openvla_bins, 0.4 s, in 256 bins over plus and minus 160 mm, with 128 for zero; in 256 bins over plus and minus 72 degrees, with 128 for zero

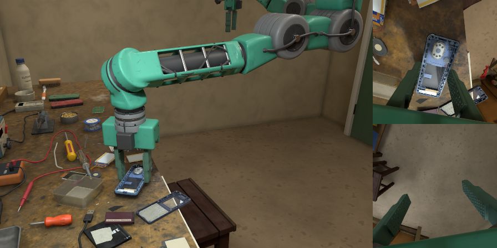R 220 -472 1592, 0 93 37, 37 -34 86, 104. L -117 123 731, 0 92 38, 98 7 -18, 49. Base. Camera 1160, 0 -93 -37

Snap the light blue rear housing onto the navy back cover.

128 128 128 128 128 128 255 128 131 129 128 128 128 158 128 128 128
